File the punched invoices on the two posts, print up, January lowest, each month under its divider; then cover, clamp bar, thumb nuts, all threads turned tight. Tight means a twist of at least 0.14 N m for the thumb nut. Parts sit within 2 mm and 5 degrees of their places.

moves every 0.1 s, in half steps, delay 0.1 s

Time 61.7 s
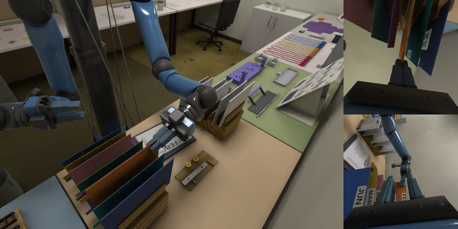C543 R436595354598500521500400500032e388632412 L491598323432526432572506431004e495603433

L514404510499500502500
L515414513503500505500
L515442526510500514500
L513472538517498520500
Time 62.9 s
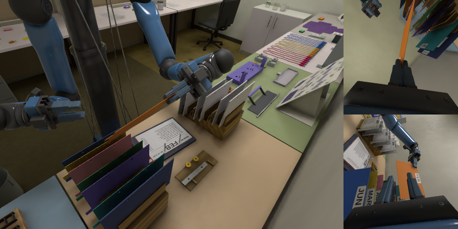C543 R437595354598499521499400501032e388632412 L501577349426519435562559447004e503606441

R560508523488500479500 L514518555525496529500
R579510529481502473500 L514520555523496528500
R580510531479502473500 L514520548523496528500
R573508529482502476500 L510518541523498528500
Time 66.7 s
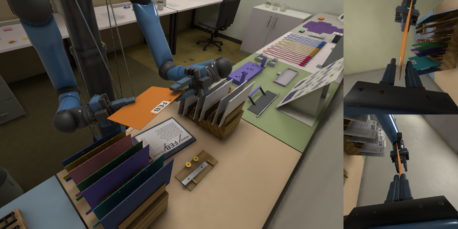C543 R475595366595476522472406519004e385631422 L506586366424509436528594480025e501616455

R497502501 L551486526
R494504505 L561484534
R487508515503504503500 L543488524
R477516526508508509500 L518494510
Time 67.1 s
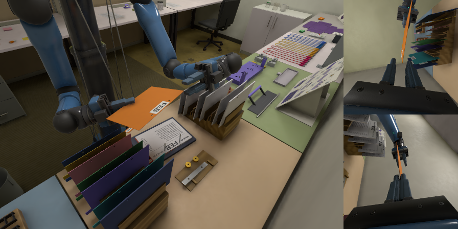C543 R475596367595476521472406519004e385631423 L517583372424509436528594480025e506613456

R478522537512514514500
R489522549517518520500 L497500501
R518520558519520520500 L496506499507496498500
R544518562519520520500 L496514499513492498500
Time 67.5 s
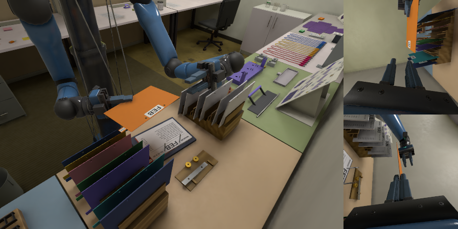C543 R472600376599487508486402511004e378629437 L517583372424510436528594481025e508613456

R554528561515518519500 L496520499518490497500
R553544558514516517500 L495526496521488494500
R545562556510510509500 L491530495525486493500
R536576551505506506500 L491532495527486494500
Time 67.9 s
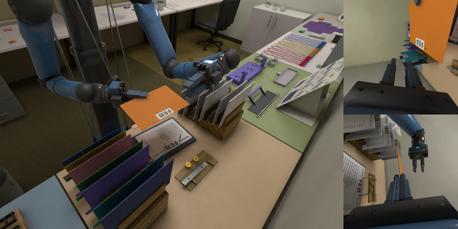C543 R483608389600500494500400501004e360625437 L517588372430522432532595497025e505614457

R523588541 L490534497527484494500
R509594526 L492534498528484492500
R500592515 L492534500530484492500
R496582507 L492536500530482492500
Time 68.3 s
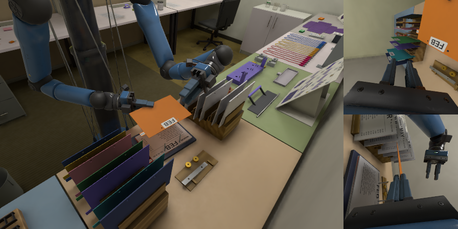C543 R487628397600502492502400500004e354624429 L515595371440540431536591521025e502616458

R494560505 L492536500530482492500
R496530501 L492534500530484492500
R497510501 L494526500523488494500
L496516499514492496500
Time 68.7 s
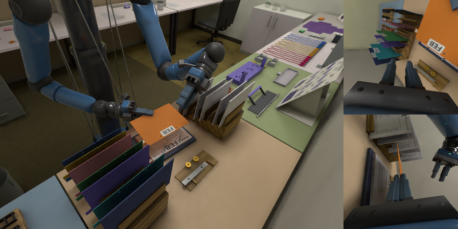C543 R486639398600502492502400500004e353624428 L513603371451558435536581545025e498617456

L498508499507496498500
hold
hold
R506500495
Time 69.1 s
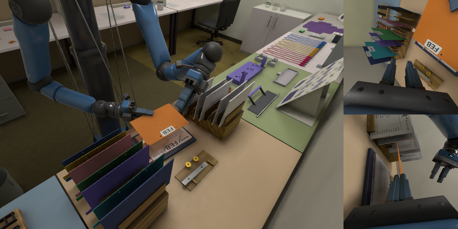C543 R486639398600502492502400500004e353624428 L513605371454561436536579550025e497617456

R510504486
R517506478
R523508474
R517506480
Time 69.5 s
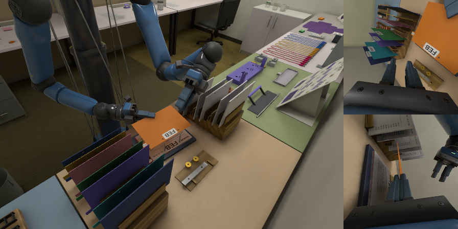C543 R489640394600502492502400500004e357625429 L512605371454561436536579550025e497617456

R507504490
R503508497
R500514500
R497520501502500501500
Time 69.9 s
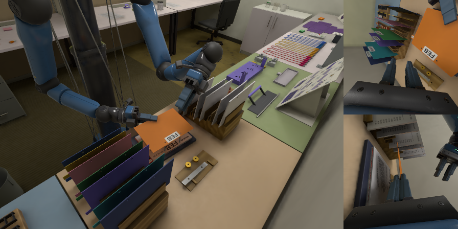C543 R491642392600502492502400500004e360626429 L513605371454561436536579550025e497617456

R500522500503500503500
R500522500505500506500
R500520500508500507500
R501518498508500507500
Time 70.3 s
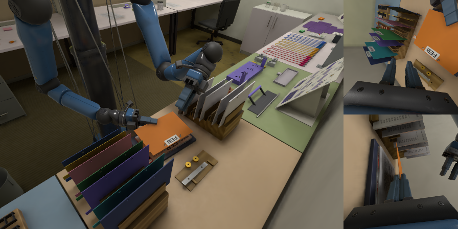C543 R491646392600505493505400497004e361626428 L513605371454561436536579550025e497617456

R501514498508500507500
R500510500507500504500
R500504500503500503522
hold
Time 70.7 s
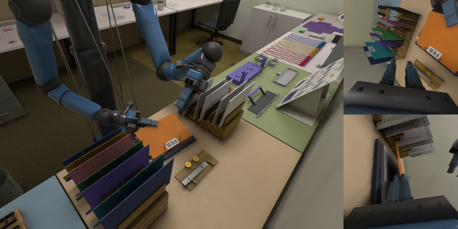C543 R491649392599510493509401491004e362627428 L513605371454561436536579550025e497617456

hold
hold
hold
hold
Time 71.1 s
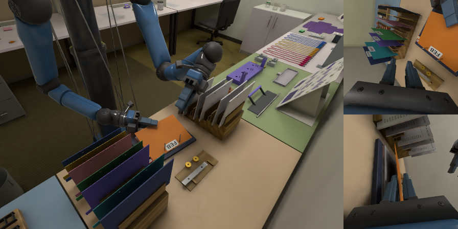C543 R491649392599510493510401491023e362627428 L513605371454561436536579550025e497617456

R500500500
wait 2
R483498501 L501498511497498501506
R463496503500498500500 L503496524495496503500
R450492507 L507492552488492505500
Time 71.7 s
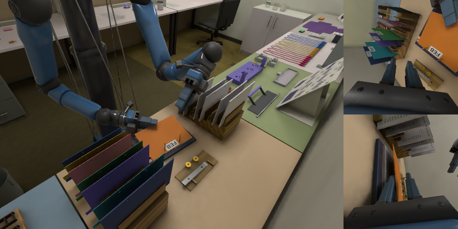C543 R490649392599510493510401491026e361626429 L513605372454561435535579549025e497618457

R446488506500498500500 L511490579481488507500
R465476506496496499500 L515488593478484510500
R492458506490494497494 L516488597477484512500
R513432512483488495500 L516488597478484510500
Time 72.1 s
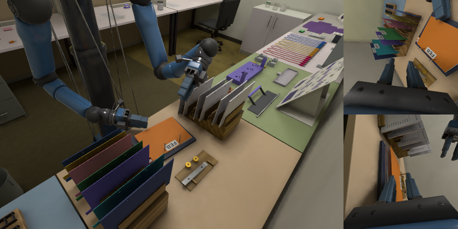C543 R480646393599510495510401492026e355623437 L515603387458550424527587542031e492625470

R524410522476484490500 L517488593476484509500
R535400530472482489500 L516488591478486510500
R539400535471482491500 L516488591478486510500
R540402540473484492500 L516488589478486510500
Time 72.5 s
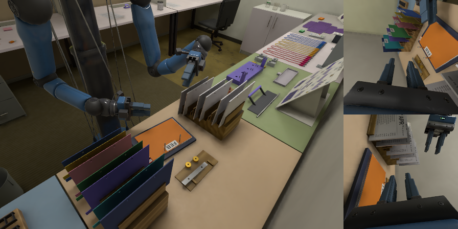C543 R485628397600504505504401510021e357624434 L518600408464532412516595529031e481630485

R542404540473484492500 L516488589478486510500
R548406536471482491500 L516490591479484508500
R556414528471482491500 L518490591479484508500
R568438517469482491500 L517488587480486511500
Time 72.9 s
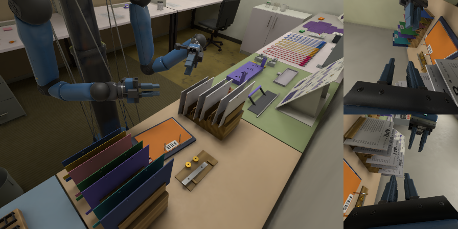C543 R494607406599500517495405531020e365628426 L522597428474515405507599514031e470632492

R579466508469480491500 L516490578482488509500
R585486501469480491500 L511494552488492505500
R584496499469480491500 L507498523493498502500
R574500490469482491500 L502500507497500501500
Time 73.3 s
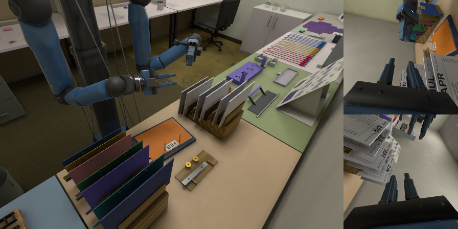C543 R511598408595499531482415550020e387632416 L524595445483501401501600501031e465632492

R565500480469482491500
R553502470469482491500
R545502462469482491500
R542502459469482491500
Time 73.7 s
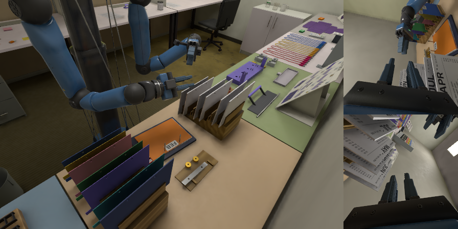C543 R526598405589501545468431565020e407629408 L525595445483500401500600500031e464632492

R543500457469482491500
R545502457469482491500
R544502459467482492500
R542502459467482492500
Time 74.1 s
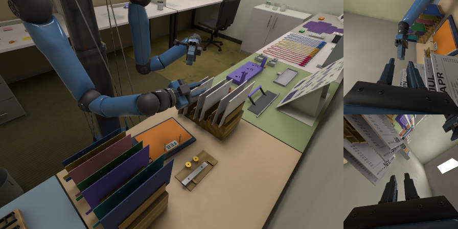C543 R536598395582506557453451573020e422623398 L525595445483500401500600500031e465632492

R542504459469482491500
R543510457469482491500
R543516457469482492500
R542522459469482492500
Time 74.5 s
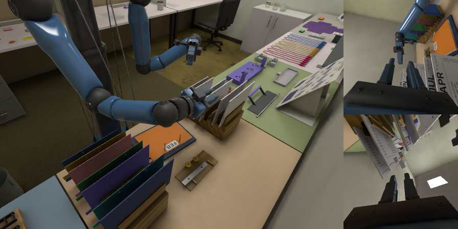C543 R546600386574515566439473575020e436613387 L525595445483500401500600500031e465632492

R537524461471484491500
R525518474479488493500
R512510487486492498500
R504504495
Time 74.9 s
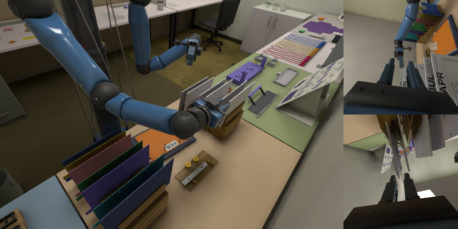C543 R554604378566524571429492570020e447600379 L525595445483500401500600500031e465632492

R501500498
hold
hold
R508504509
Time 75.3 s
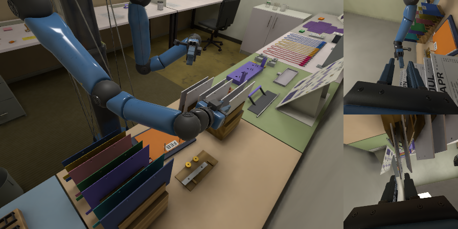C543 R554605378565526571428494569020e448598378 L525595445483500401500600500031e465632492

R519508520498500499500
R535512536
R546516548
R538514541
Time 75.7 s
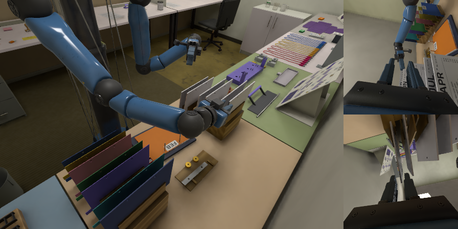C543 R558607382565526571428494569020e451597380 L525595445483500401500600500031e465632492

R521508525
R510502509
hold
hold
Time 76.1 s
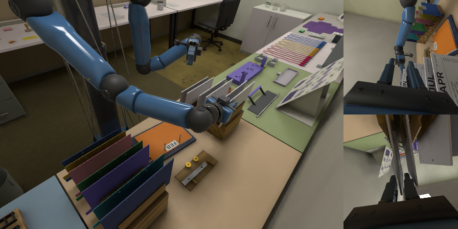C543 R564609388565526571428494569020e454594383 L525595446483500401500600500031e465632492

R500500500500502500479
R499500502
hold
hold
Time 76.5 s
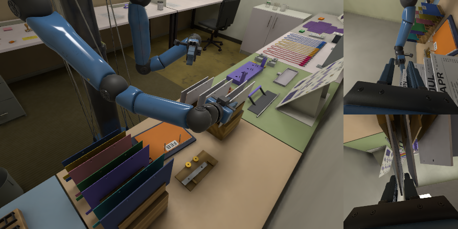C543 R564609388566526570428494570015e454595383 L525595445483500401500600500031e465632492

hold
hold
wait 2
R499488497
R497474495
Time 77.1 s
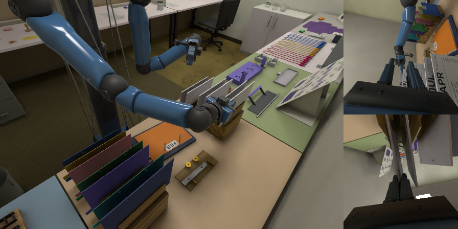C543 R564609388566526570428494570008e454595383 L525595445483500401500600500031e465632492

R495444490
R493418487
R492402485
R490400484
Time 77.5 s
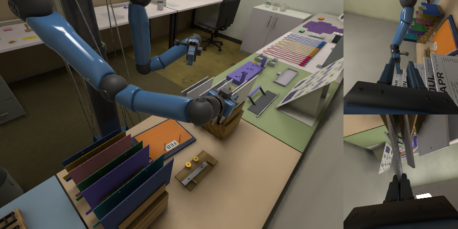C543 R563598386566527570428494570008e454594382 L525595445483500401500600500031e465632492

R488402484503498499500
R486414485506500502500
R472442489514502510500
R456472493520502517500
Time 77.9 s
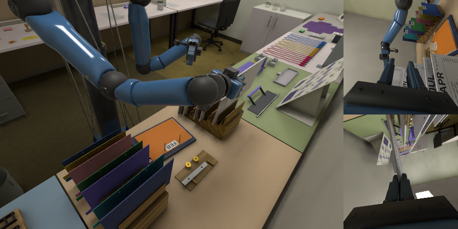C543 R561577383566526571428493569008e456588378 L525595445483500401500600500031e465632492

R446488492525502520500
R440496492528504523500
R437498493528504523500
R437500493528502523500
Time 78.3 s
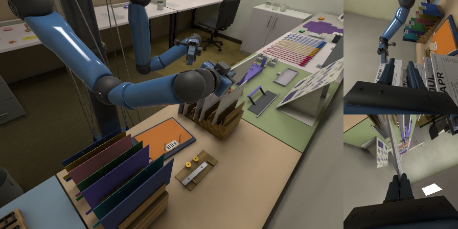C543 R548573380564523573435466568008e449596376 L525595445483500401500600500031e465632492

R437504493528502523500
R437510493528504523500 L499500497
R439516494528504523500 L497504484494500498500
R440522492528502523500 L491508468485500493500
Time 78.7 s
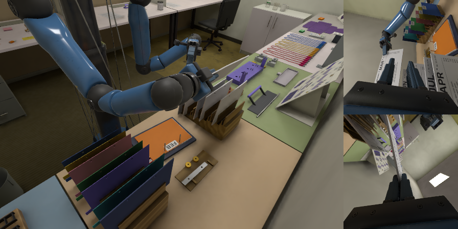C543 R536574379562520576444444561008e443602376 L525595445483500401500600500031e464632492

R438526491528502523500 L483512447476500488500
R438524491528504523500 L478516430471500485500
R444524493528504523500 L475520425469500484500
R454524494528502523500 L476520428469498486500
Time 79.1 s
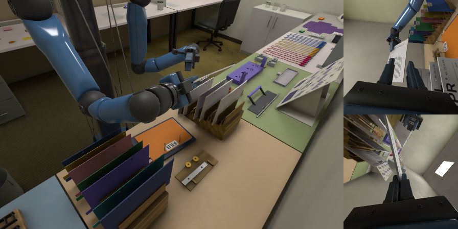C543 R522580377561515578458423548008e433610377 L522598434482485403508598484031e456631492

R471524497528502523500 L483516440472498489500
R487522500526504523500 L488512457480498492500
R497514501518502516500 L494508477491500495500
R500506500510500509500 L498504493497500497500
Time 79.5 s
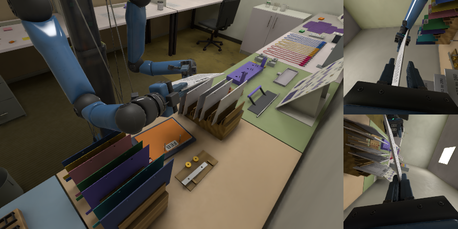C543 R515585376561510579475408531008e427614379 L517601420480468407517592464031e453631495

R500502500505500504500
hold
hold
hold
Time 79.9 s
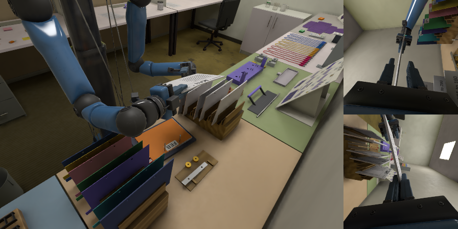C543 R515586376561509579479406527008e427615380 L517602420480467408518591463031e453631496

L497494491502500501500
L493490475
L488482452502500501500
R500498500 L484476436
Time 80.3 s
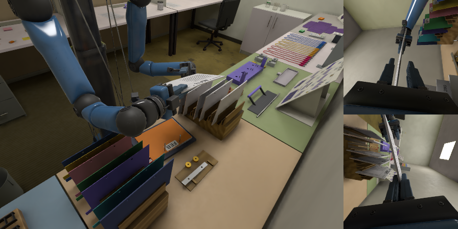C543 R515586376561509579479406527008e427615380 L516601415480467408518591464031e453631496

L487478446502500501500
L494486467
L498494487
L499498497
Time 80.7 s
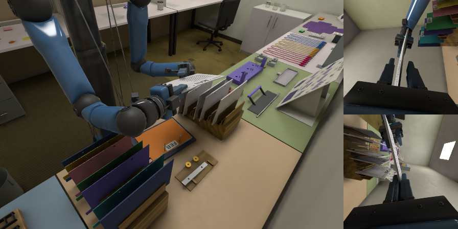C543 R515586376561509579479406527008e427615379 L514597405480468407518592465031e457631496

hold
L500500500500500500468
L500500500
hold
hold
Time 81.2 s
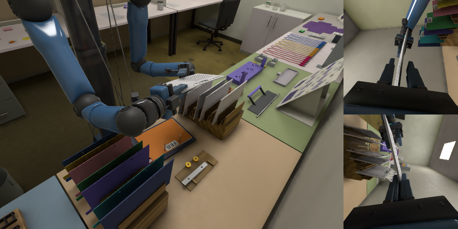C543 R515586376561509579479406527008e427615379 L514597405480468407518592465025e457631496

hold
hold
R500498500500500500518
hold
hold
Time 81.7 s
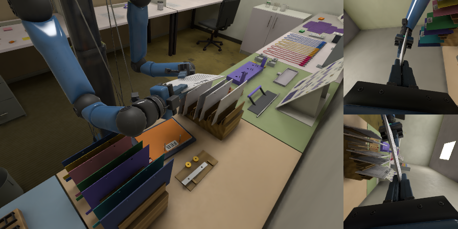C543 R515586376561509579479406527008e427615379 L514597405480468407518592465008e457631496

hold
hold
hold
R498500499
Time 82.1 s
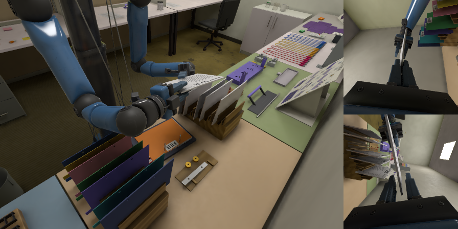C543 R515586376561509579479406527026e427614379 L514597405480469407518592465008e457631496

R492498487
R484492472
R476486451 L497500501
R469484438 L494502505
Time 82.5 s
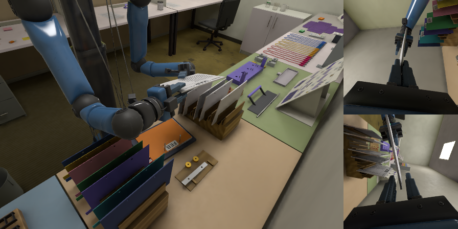C543 R513585371561509579479406527026e427614378 L514597405480469407518592465008e457631496

R476488455 L486508512506498502500
R491496482 L475516519513498506500
R498496499 L462520522520498510500
R499498502499502502500 L452524514527500515500
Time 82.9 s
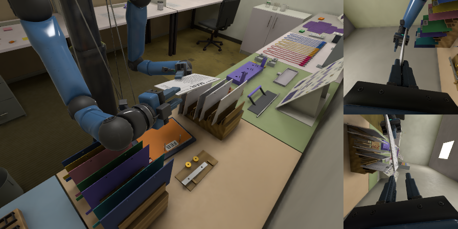C543 R509583363561509579479406527026e426611372 L510600408482475405515595472008e452630499

R497506501498504506500 L443522487530500518500
R498514499496508511500 L439520460529498515500
R498524499494512519500 L436534449524498512500
R497532501494514525500 L438554449518500510500
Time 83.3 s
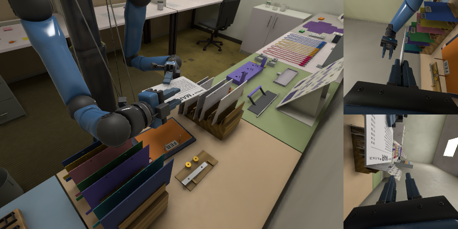C543 R509585363564514576486405530026e425612373 L497605404485494401503600494008e444628506

R497534503494516527500 L449572461
R497534503491516529500 L461588477504500501500
R497536503491516531500 L475598492
R495536503492518531500 L485598502
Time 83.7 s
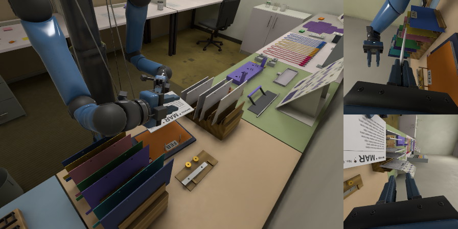C543 R508593364567533567510407535026e424614376 L487622396485500401500600500008e445626515

R493536502493518529500 L492580506
R493536502491516529500 L494560505
R494534500491516529500 L497534503
R496530501492514527500 L499512502
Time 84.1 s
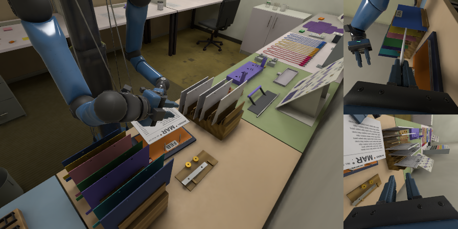C543 R507601364566552555536415538026e423616379 L485638397485500401500600500008e445626517

R496520501494510519500
R497510501497506510500
hold
hold
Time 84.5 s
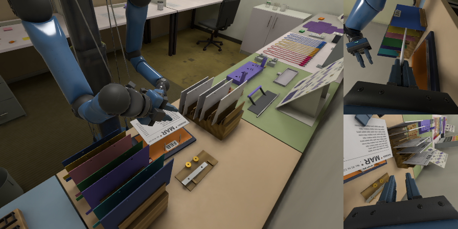C543 R506605364562561548548421538026e424617381 L486639397485500401500600500008e445626517

hold
L504500495
L508502488
L515504478
R500500500 L522504471
